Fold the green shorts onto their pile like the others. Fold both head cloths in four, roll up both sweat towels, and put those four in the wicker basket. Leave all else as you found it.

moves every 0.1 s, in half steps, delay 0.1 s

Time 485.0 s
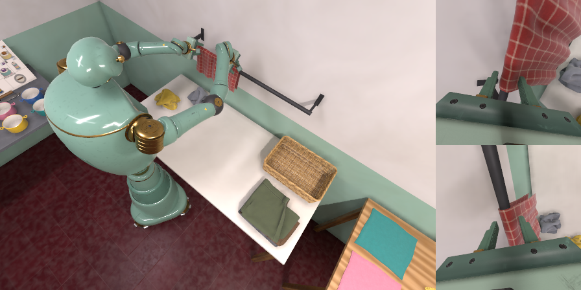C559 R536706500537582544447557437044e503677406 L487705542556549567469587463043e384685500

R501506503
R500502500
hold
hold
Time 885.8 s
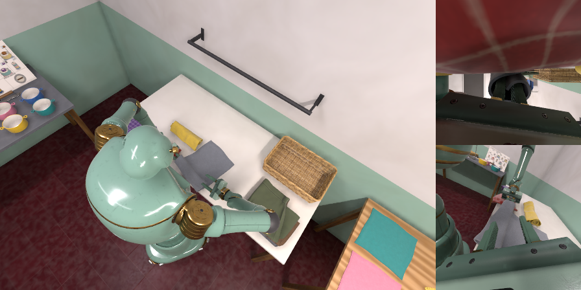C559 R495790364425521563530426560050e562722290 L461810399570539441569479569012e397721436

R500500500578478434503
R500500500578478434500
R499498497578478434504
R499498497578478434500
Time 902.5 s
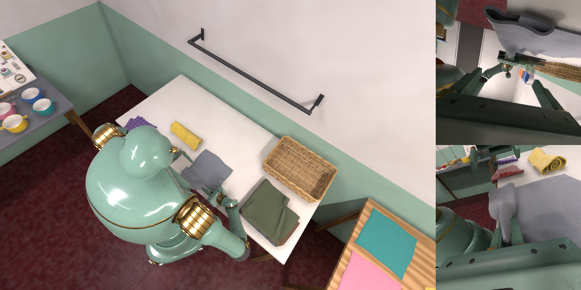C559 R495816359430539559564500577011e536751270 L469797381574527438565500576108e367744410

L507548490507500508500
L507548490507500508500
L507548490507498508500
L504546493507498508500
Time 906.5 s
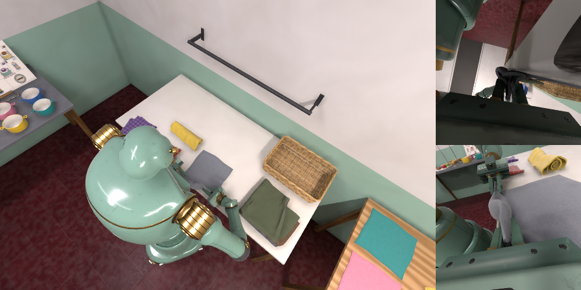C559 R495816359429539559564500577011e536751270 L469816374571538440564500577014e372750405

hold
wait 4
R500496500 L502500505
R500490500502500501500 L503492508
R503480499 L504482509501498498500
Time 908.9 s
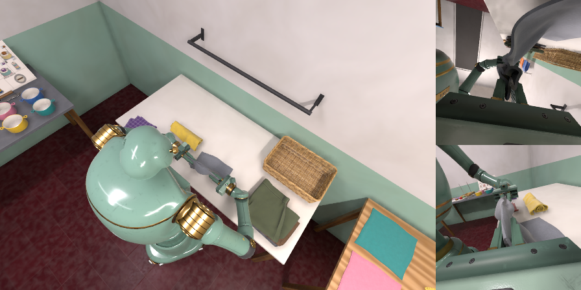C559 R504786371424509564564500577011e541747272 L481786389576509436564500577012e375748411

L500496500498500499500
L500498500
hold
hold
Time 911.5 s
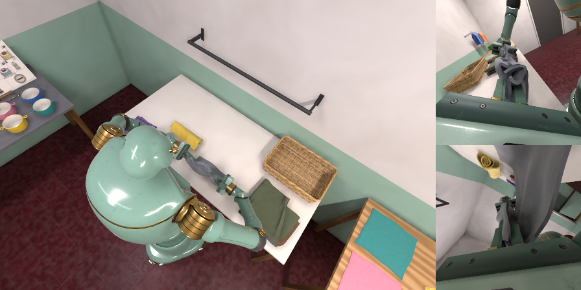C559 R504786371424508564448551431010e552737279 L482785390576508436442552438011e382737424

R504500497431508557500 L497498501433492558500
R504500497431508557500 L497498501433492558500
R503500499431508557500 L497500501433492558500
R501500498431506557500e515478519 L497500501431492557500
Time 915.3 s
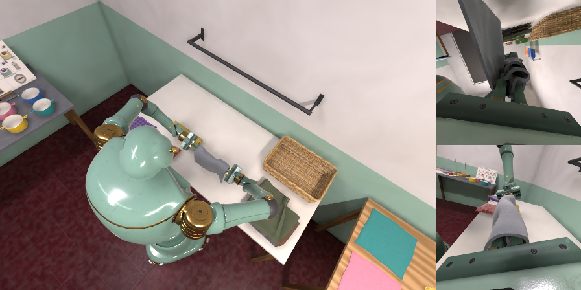C559 R517779385424509564554454571009e562717307 L494778405576509436560454565011e409715438

R529496535 L528500534
R528500532500500500500 L526500533500500500500
R528502530 L524502532501500498500
R523504525 L521506529
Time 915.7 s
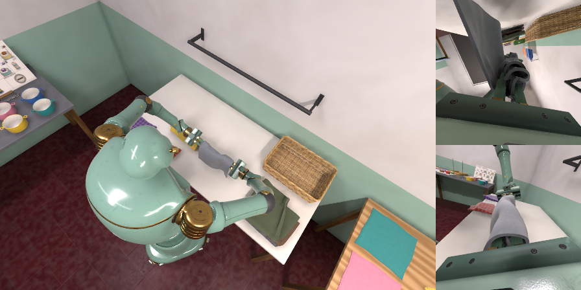C559 R523779393423509564553454571009e559718313 L500778412576509436560453565011e416717436

R519504521 L516508522
R512504513 L511504514
R506502505 L504502509
R504500502 L500502504
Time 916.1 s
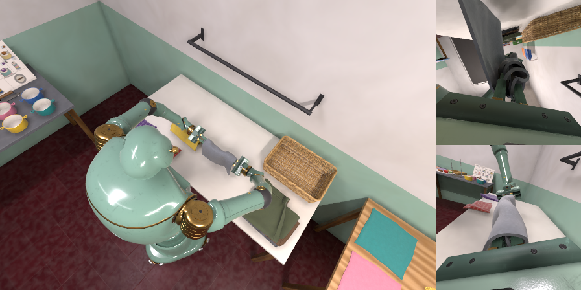C559 R527780397424509564554454571009e557720317 L504779416576508436560453565011e419719435

hold
hold
hold
hold
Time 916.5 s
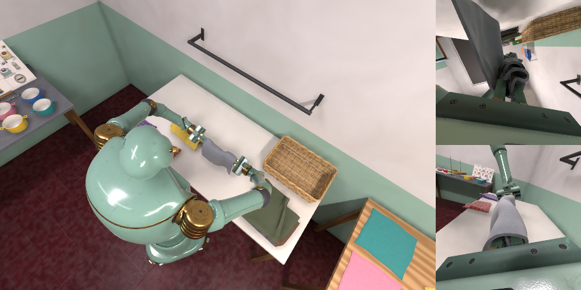C559 R527780398424509564554454570009e556720317 L504780417576508436560453565011e419719434

hold
hold
hold
hold
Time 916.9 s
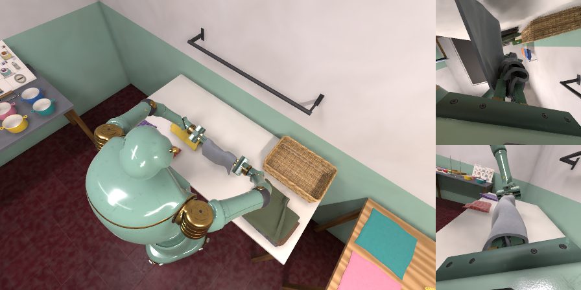C559 R527780398424509564554454570009e556720317 L504780417576508436560453565011e419719434

hold
hold
hold
hold
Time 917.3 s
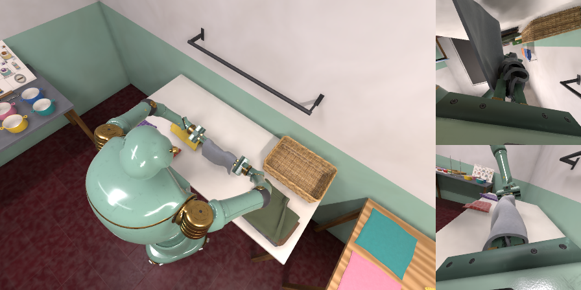C559 R527780398424509564554454570009e556720317 L504780417576508436560453565011e419719434

hold
hold
hold
hold
hold
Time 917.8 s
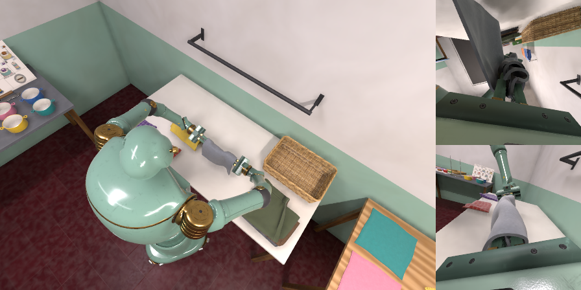C559 R527780398424509564554454570009e556720317 L504780417576508436560453565011e419719434

hold
R501502498500500500500 L498502499
R499506497 L496506498
R498512495 L496512498501500503500
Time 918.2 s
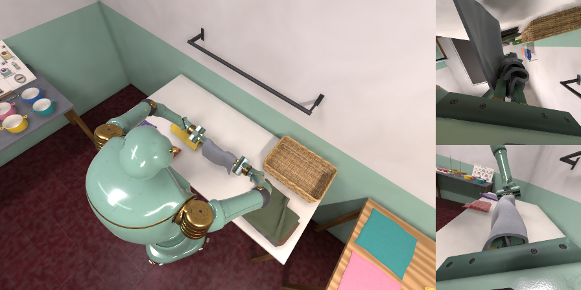C559 R527781398424509564554453570009e556721317 L504780416576508436560453565011e419719434

R498516495497500501500 L495516497500500504500
R496518494496500500500 L494518495500500504500
R494518490496500500500 L491520491500500504500
R489516486494500499500 L487518487499500506500
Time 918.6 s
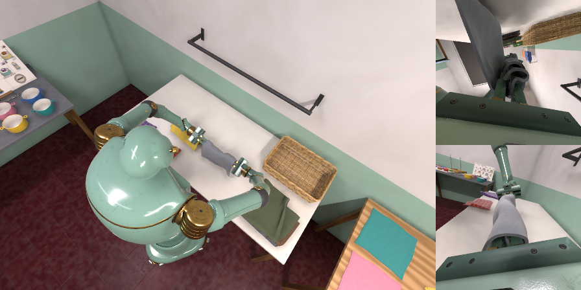C559 R526785397424510564553455571009e555722318 L503784416576511436561454565011e420721433

R486514479493502496500 L482514482501498507500
R485512477495502497500 L481512479501498507500
R482512478494500499500 L480510478501500507500
R482512478492500498500 L480512478501500507500
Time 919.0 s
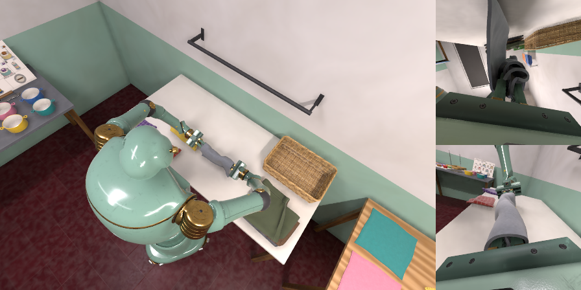C559 R523788392425515564553457573009e557722314 L499787411576515437563457565011e416720435

R482512478492500498500 L481514479501500507500
R484514478492500498500 L482516482501500507500
R485518481493500496500 L484516483503500508500e498494504
R487520482493500496500 L484518483503500508500
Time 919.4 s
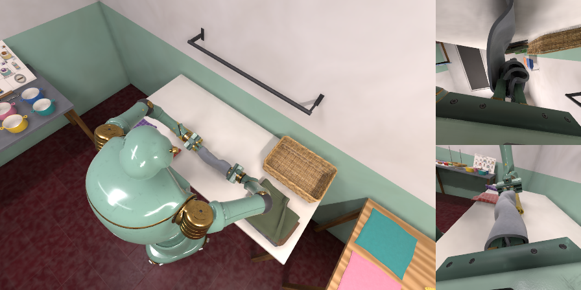C559 R519792388425520563553459575009e558721311 L496791407575520437564460565011e414720435

R488520483494500499500 L486520484501500507500
R488520485494500499500 L486522484501500507500
R486522484492500498500 L486520484501500507500
R487522482492500498500 L486522484500500509500
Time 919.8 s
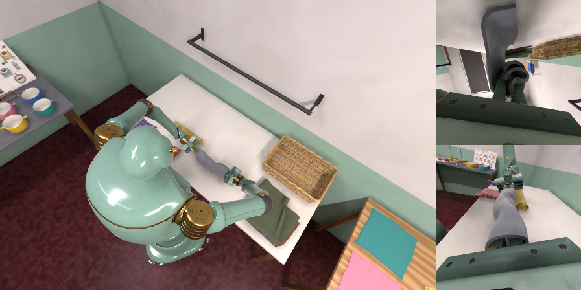C559 R516796385426524563552462576009e558722310 L493795404575524438566462565011e414720435

R488522483492502498500 L486522484500500509500
R488520485492502498500e499498502 L486520484503498508500
R486520484492500498500 L486520484503498508500
R486518484492500498500 L486520484501500507500
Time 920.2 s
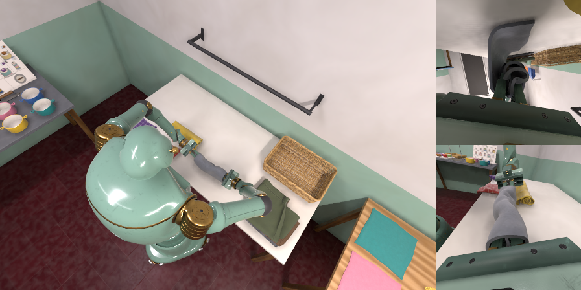C559 R514801381427528562552465578009e558723310 L490800400574529439567465565011e413722435

R487520482492502498500 L486520484498500508500
R487520482492502498500 L486518484498498508500
R487518482492500498500 L484518483500498509500
R484518483494502499500 L484518483501498507500
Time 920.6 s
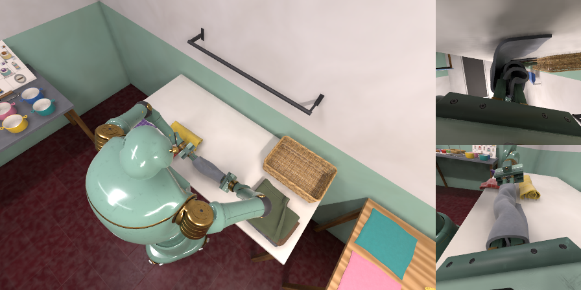C559 R510806377428534561552469579009e557724309 L487805396572533440569469566011e412723434

R486518484494502499500 L486518484501498507500
R487518482492502498500 L486518484500500509500
R487518482491500500500 L486518484500500509500
R488514485493500501500 L488514485
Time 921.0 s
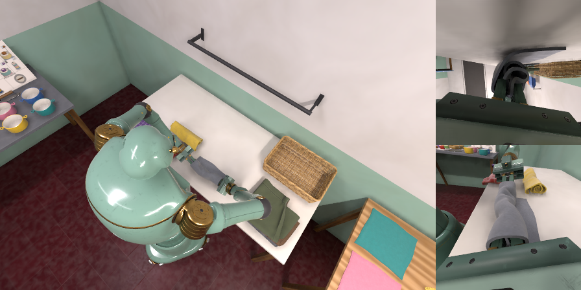C559 R507810373429537560553473580009e557726307 L484809393571538440570473566011e411725433

R490512488496502500500 L490510488500498504500
R495508493 L493506492
R497504496498500499500 L496504496
L497502496499500502500
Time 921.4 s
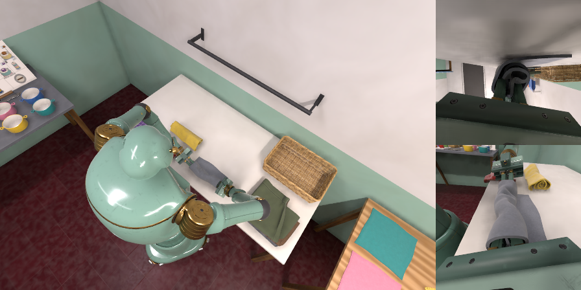C559 R506812372430539559554474580009e557727307 L482811391571539441570474567011e410726433

hold
R498498499
hold
hold
L500500500500500500510
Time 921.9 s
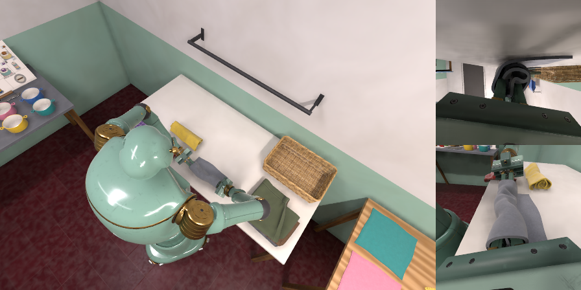C559 R505812372430539559553474580009e557727307 L482811391571539441570474567011e410726433

L500500500500500500508
hold
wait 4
L497498501
L496498503
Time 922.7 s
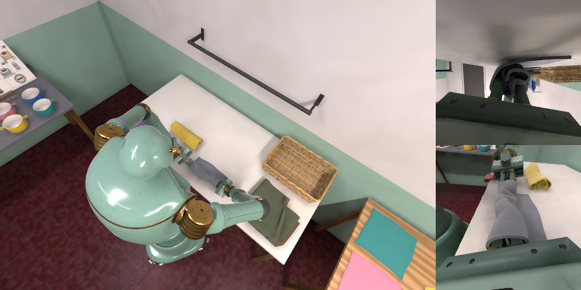C559 R505812372430539559553474580009e557727307 L482811391571539441570474567019e410726433

L493498505
L489498508
L486498511
L482496513
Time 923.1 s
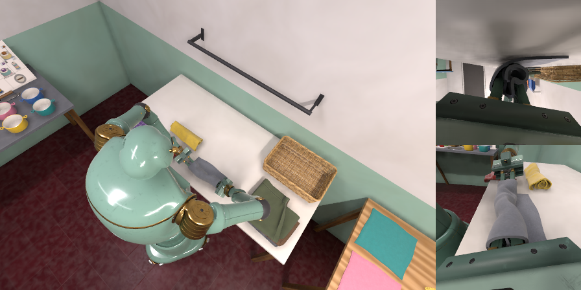C559 R505812372429539559553474580009e557727307 L481811392571539441570474567019e409725433

L481494515
L482494513
L482494513
L484492514
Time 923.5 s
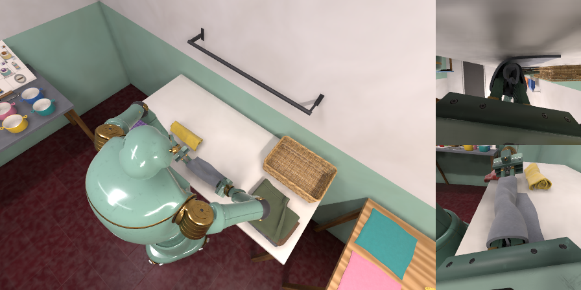C559 R505812372429539559553474580009e557727307 L477810395571539441570475567019e407724435

L484490514
L482490513501502498500
L481490515
L482490513499500497500
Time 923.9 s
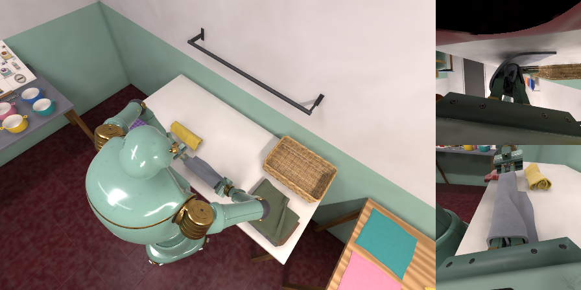C559 R505812372430539559553474580009e557727307 L473808398570539441570474566019e403721436

L485488512499500497500
L485486512502502496500
L486484511
L488484510501500498503
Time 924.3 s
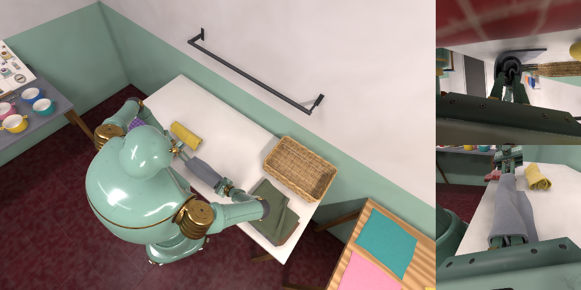C559 R505812372430539559553474580009e557727307 L470805401571538441570472566019e400718437

L490484506501502498500
L491482504502502496500
L495480506
L496480504499502497500
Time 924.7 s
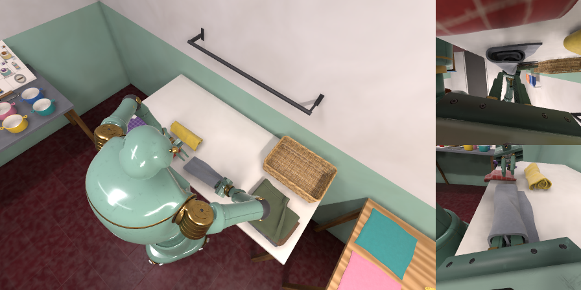C559 R506812372430539559553474580009e557727307 L467802403571537441570470565022e397715439

L495482502500502496500
L496484503502500496503
L497488501
L498494499
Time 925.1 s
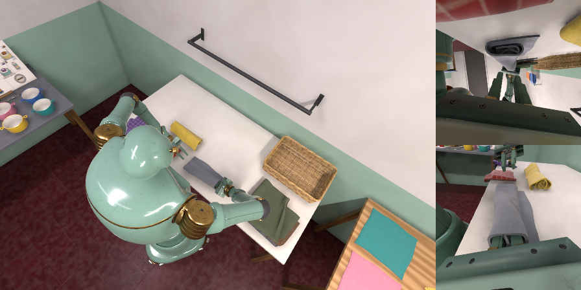C559 R505812372430539559553474580009e557727307 L467798404572536440569468564025e395713439

L500496500
hold
hold
hold
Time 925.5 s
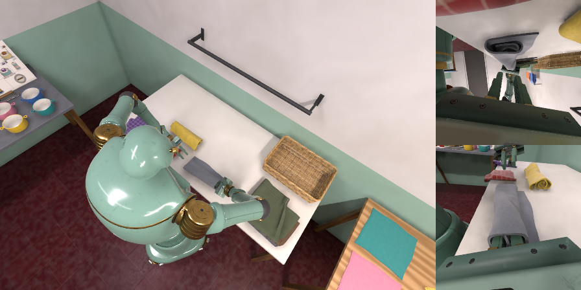C559 R505812372430539559553474580009e557727307 L467798404572536440570468564025e395712439

L502492496504504496500
L504484493509506491503
L505480494512506490500
L505482494512506490500
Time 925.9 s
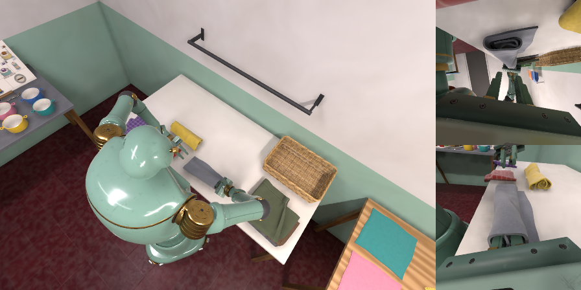C559 R505812372430539559553474580009e557727307 L467795403572536440570461560028e394711440

L503490495515508488500
L499496497520510483505
L498500499535518471500
L498500499550526458505e471518492
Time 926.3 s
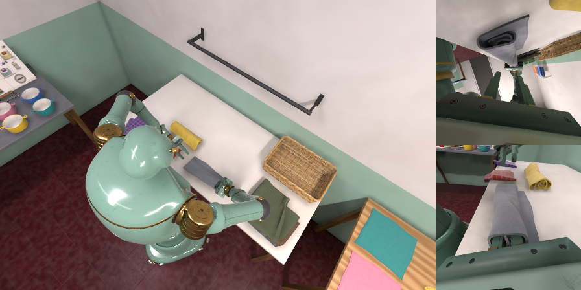C559 R505812372430539559553474580009e557727307 L468794402571536440567441544033e391711440

L500498500563532447500
L500498500570536441505
L500500500573536440500
L500500500574536439504
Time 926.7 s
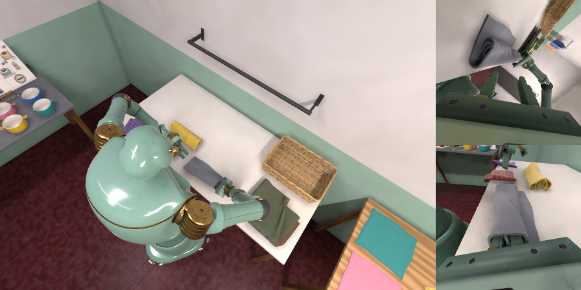C559 R505812372430539559553474580009e557727307 L468794402571536440537408489043e385716437

L498498499574538439500
L498500499574538439505
L500500500574538439500
L500500500574538439505
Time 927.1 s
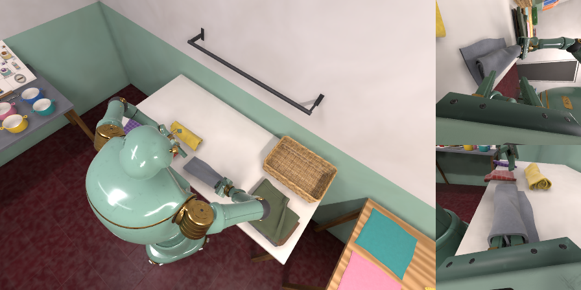C559 R505812372430539559553474580009e557727307 L468794402571536440483425435052e380719435

L500498500574536439500
L500498500574536439505
L498500499574538439500
L498500499574538439505
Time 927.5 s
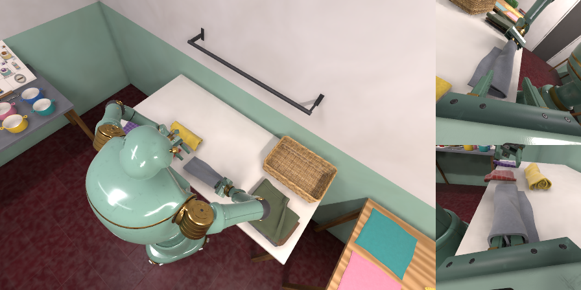C559 R505812372430539559553474580009e557727307 L468794402571536440440488421062e376723432

L500498500574536439500
L501498498572536438504
L501500498574538439500
L500500500574538439505
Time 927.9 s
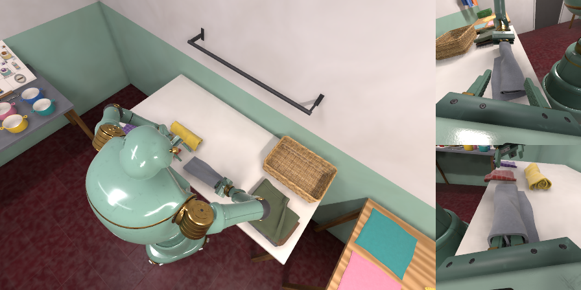C559 R505812372430539559553474580009e557727307 L468794402571536440432558454071e373726429

L500498500573536440500
L498500499574536439505e493508492
L500500500574538439500
L501500498574538439504
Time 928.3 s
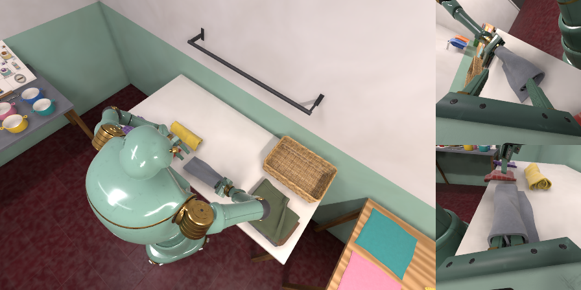C559 R505812372430539559553474580009e557727307 L468794402571536440465593515081e372729427

L501498498572538438500
L500498500572538438505
L500500500574536439500
L499500497571536440504
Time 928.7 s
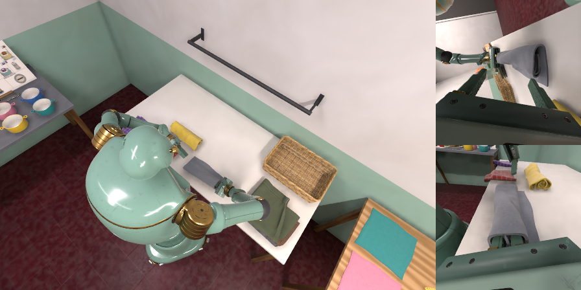C559 R505812372430539559553474580009e557727307 L468794402571536440519572566090e370732423

L498498499566534444500
L500500500558530451500
L501500498540522464500
L501500498524512479500
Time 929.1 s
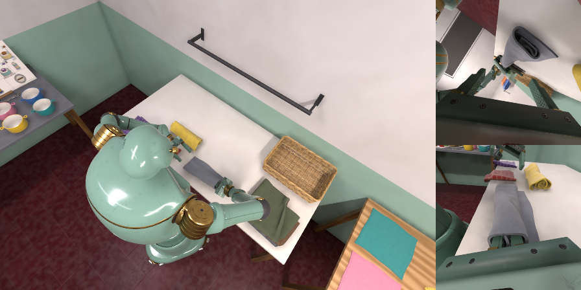C559 R505812372430539559553474580009e557727307 L468794402571536440553529580094e369734421

L502502496512506490500
L507506495504502496506
L513512491504502496500
L517518484507504495504
